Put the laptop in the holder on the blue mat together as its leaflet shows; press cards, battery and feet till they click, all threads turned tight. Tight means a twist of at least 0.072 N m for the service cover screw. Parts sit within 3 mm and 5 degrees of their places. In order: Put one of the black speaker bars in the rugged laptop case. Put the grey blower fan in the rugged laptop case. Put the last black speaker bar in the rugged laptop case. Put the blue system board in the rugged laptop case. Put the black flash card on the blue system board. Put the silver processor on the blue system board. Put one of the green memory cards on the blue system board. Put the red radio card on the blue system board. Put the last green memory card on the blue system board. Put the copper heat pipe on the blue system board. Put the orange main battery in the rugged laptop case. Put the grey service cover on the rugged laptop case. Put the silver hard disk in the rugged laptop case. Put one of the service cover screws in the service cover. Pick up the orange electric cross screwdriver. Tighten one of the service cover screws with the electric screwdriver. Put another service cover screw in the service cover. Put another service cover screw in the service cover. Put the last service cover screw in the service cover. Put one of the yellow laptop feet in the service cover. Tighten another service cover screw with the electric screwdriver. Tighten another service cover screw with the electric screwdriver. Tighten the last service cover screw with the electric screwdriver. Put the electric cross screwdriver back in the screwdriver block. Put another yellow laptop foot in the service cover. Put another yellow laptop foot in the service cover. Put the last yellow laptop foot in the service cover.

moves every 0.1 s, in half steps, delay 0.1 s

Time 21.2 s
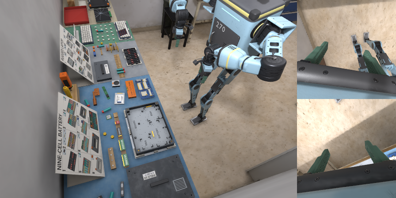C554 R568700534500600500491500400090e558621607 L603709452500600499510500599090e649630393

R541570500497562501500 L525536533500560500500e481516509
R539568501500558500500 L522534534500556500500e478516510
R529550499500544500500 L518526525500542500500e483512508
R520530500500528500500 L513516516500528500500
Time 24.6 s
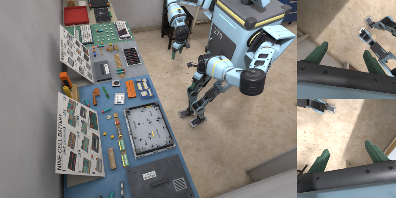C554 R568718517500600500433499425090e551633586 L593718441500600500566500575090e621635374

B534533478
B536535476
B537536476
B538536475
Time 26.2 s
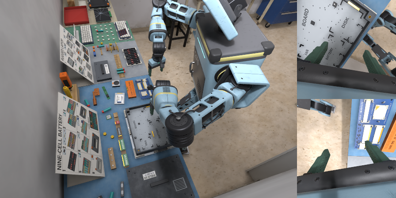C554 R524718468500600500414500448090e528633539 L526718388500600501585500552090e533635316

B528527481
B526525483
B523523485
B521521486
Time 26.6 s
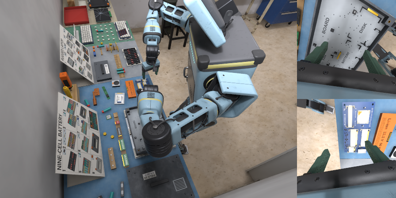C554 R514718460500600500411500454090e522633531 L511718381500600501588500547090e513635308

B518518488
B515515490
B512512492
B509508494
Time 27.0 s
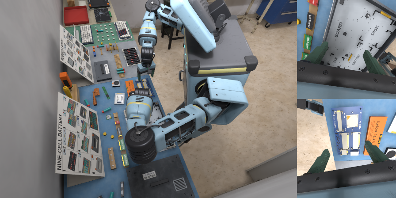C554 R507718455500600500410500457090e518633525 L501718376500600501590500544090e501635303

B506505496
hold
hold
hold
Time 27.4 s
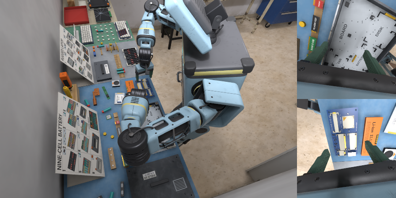C554 R504718454500600500409500458090e516633524 L497718375500600501591500542090e496635302

hold
hold
R451512509500506500490 L473504448500498500503
R399526519500514500500 L448508396500496500500
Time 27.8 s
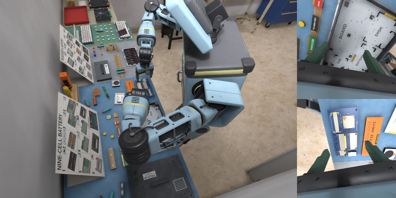C554 R505718454500600500409500458090e517633524 L498718375500600501591500542090e497635302

R376532524500518500500 L440510375502494500500
R370534524502518500500e475518470 L440510377500494500500e573494423
R366536527502518502500e470522459 L441508381500496500500e567494440
R368542528500516502500e467532451 L439508381500496500500e562500450
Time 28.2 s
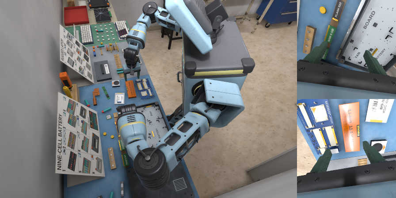C554 R480724459500600500405500469080e513637520 L486720350500600501589499546093e512634283

R380554525500516502500 L439510379500494502500e553504461
R397562520500514502500 L440510377498494502500e543504470
R437552512500508502500 L440510377498496500500e532506479
R474534504 L440508379500496500500e519506488
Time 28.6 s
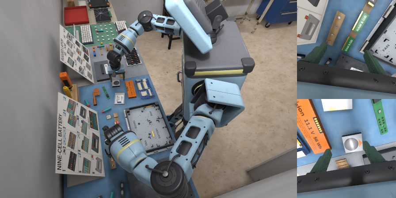C554 R454736464501600500402501481080e506646508 L472722323500600501587499549093e524635274

R494518501 L441510379500494500500e504506498
L441512379498494502500e496508502
L441522381498496502500e481512512
L441536387500496500500
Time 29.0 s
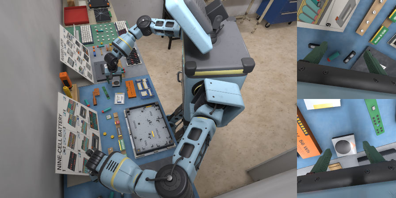C554 R450740465500600500402500482080e505649505 L459724296500600501585499553093e526636273

L449556404500496500500
L461572427498496502500
L478560460
L491538487
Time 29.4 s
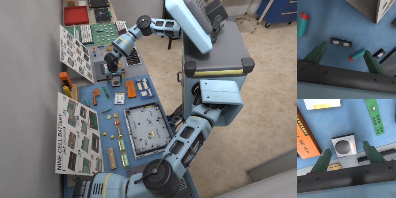C554 R451741465500600500402500482080e505649505 L449736274501600501583499555093e517644279

L496518500
hold
hold
hold
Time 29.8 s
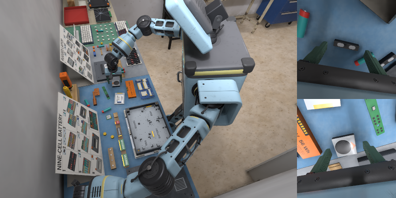C554 R451740465500600500402500482080e505649505 L447741273500600501583499555093e515648282

R500498500 L500524502498502500500
R498494500 L498544502
L498534502498502498500
L498510500498500500465
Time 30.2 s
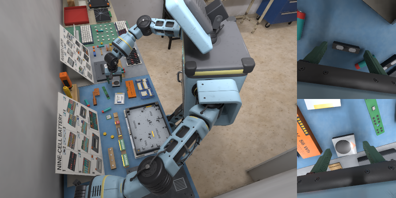C554 R451740465500600500402500482080e505649505 L448746273500600500584500554093e513651283

hold
hold
hold
hold
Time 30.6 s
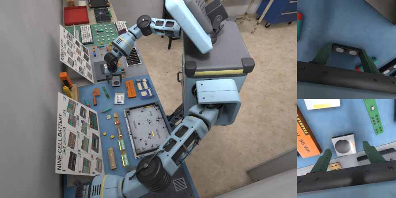C554 R450740465500600500402500482080e505649505 L447747273500600499584500554069e513652284

hold
L500498502
L500484500
L502468504e507474487
L514446525e521454472
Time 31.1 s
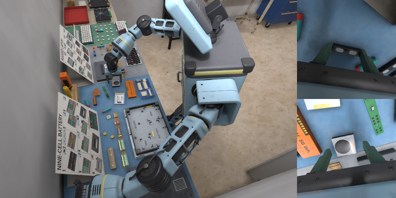C554 R450740465500600500402500482080e505649505 L447746273500600499584500554069e513651283

L526432546e536444460
L538434565502498498500e543452462
L555456589502496498500e541466468
L560472609502494498500e532476479
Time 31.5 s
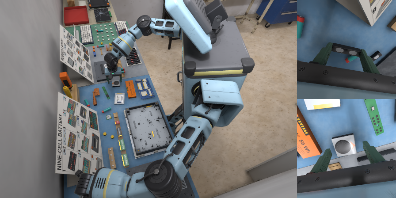C554 R451740465500600500402500482080e505649505 L452733282500600499583500555069e520640276

L567486618500494498500e521486488
L569494620500496498500e508494495
L568498622502496498500e494496503
L564498623502494498500e479498512
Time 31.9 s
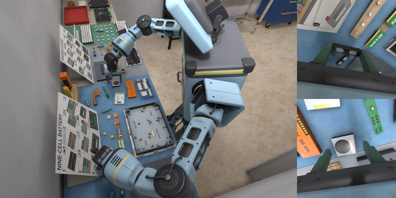C554 R450740465500600500402500482080e505649505 L466729307500600499581501558069e525637273

L558494625500494500500e464498523
L556496627500494498500e449500537
L548496628e436502550
L542498631500496498500e426504565
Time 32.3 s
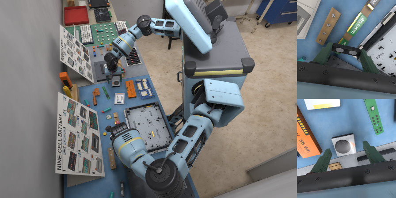C554 R450740465500600500402500482080e505649505 L480728335500600499579501562069e518636278

L538498631500494500500e421508580
L531494634502494500500e422510594
L527496634502494500500e427514605
L525496634500494500500e435516617
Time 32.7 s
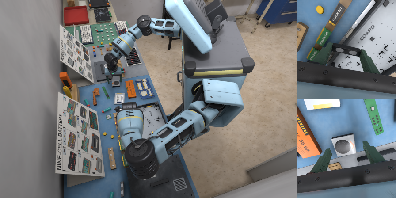C554 R450740465500600500402500482080e505649505 L488727364500600499576500565069e501638295

L525498634500494500500e445516624
L522498632e457518624
L520498625502496500500e469518617
L520500603e481516598
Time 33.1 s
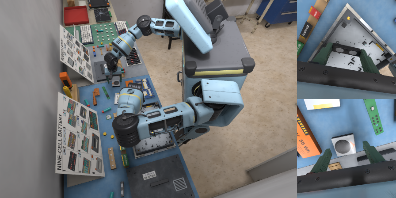C554 R450740465500600500402500482080e505649505 L493726394500600499574501568069e488641322

L512502567500496500500
L503502532
L501502510
hold
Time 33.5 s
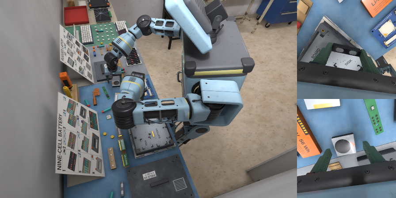C554 R450740465500600500402500482080e505649505 L496727410500600499572501570069e486644338

L500500500
hold
R502500500500512500500
R502500500500540500500
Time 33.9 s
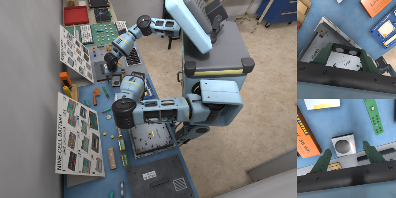C554 R450740465500600500401500483080e505649505 L496727410500600499572500570069e485644338

R502500502500564500500
R502500502500572500500
R502500500500572502500
R502500500500570502500
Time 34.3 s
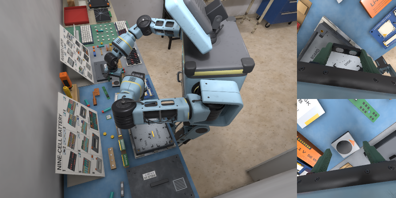C554 R451740465500600500405500530080e505649506 L496727410500600499572500570069e485644338

R502500502500570500500
R502500502500572500500e500494498
R502500500500572502500
R500500500500572502500
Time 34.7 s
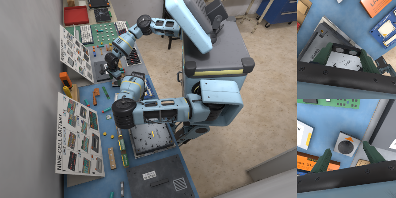C554 R451740465500600500434500575080e506649506 L496727410500600499572500570069e486644338

R502502500498572500500
R502500500498572500500
R502500502500572500500
R502500502500572500500
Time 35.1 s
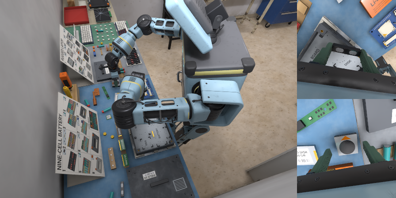C554 R452740465500600500484500599080e506649506 L496727410500600499572500570069e486644338

R502500500500570502500e498492500
R504500500500570502500
R502498500500572500500
R502500502500572500500
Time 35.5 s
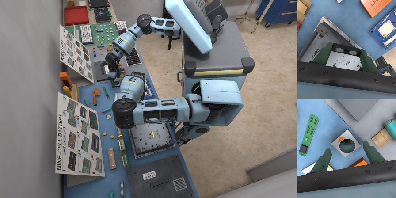C554 R452740465500600500537500593080e506648506 L496727410500600499572500570069e486644338

R502500500500572500500
R502500500500572500500
R502500500500572502500
R502500502500570502500
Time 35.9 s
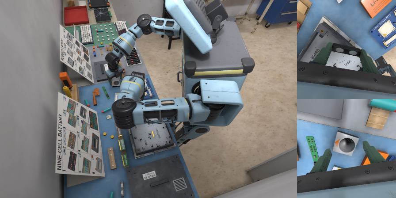C554 R453740465500600500580500559080e506648507 L496727410500600499572500570069e486644338

R502500502498564500500e500494500
R502500500498548500500
R500500500500530500500
hold
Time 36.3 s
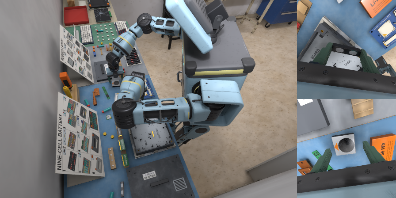C554 R453740465500600500598500521080e506647507 L496727410500600499572500570069e486644338

hold
R500500500500500500500
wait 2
R498498498500468500500 L482490504
R496496498500436500500 L467482507
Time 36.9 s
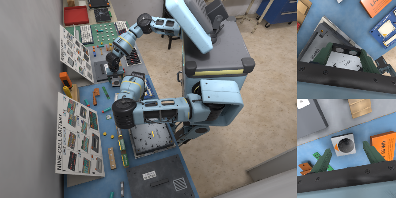C554 R453740465500600500598500521080e506647507 L496726410500600499572500570069e486644338

R496494500500426500500 L474486504
R496496500500424500500
R496496498502424500500
R496494498502426498500
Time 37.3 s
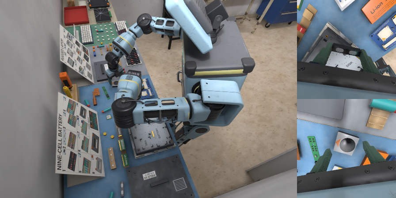C554 R452739465500600500571500570080e506647507 L492724411500600499572500570069e486643338

R496494500500426498500
R496496500500424500500
R496496500500424500500
R496496498500430500500
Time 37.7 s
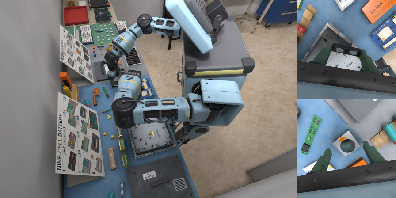C554 R451738465500600500521500598080e506647507 L492724411500600499572500570069e486643338

R498496498500444500500
R498498498500462500500
R498498500500480500500
hold
